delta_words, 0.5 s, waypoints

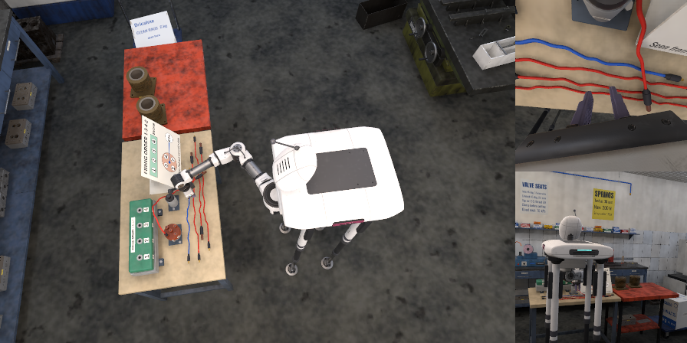R -454 1934 749, 14 99 7, -50 1 87, 31. Base. Camera 2018, -3 91 42, 100 3 0

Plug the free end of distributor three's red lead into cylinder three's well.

R left 3 up 17 away 85 tipaway 13 ccw 11 tipright 20 close 1 B500500500
